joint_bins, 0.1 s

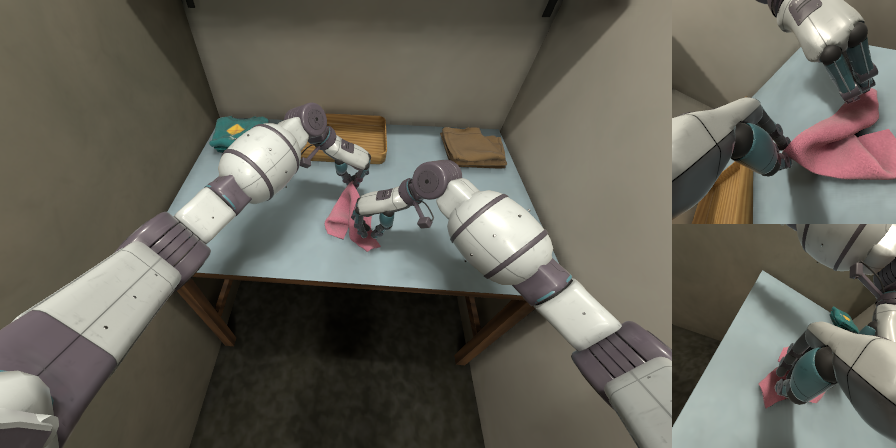R joints 44 31 -43 95 68 -67 -39, 642 -49 863, 2 4 -100, 25 97 5, 6, tips 21 45 153, 30 71 155, 6 71 154. L joints 60 17 -45 64 74 -67 -68, 815 6 887, 20 -5 -98, -3 100 -6, 0, tips 20 -48 154, 33 -62 155, 6 -57 153. Torso joints 554. Base. Camera 124 6 1528, 63 5 -78, 8 -100 0

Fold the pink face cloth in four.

128 127 127 126 130 128 124 29 128 128 128 128 129 128 128 129 128 128 128 128 128 128 128 128 0 128 128 128 128 128 128 128 128 128 128 128 128 128
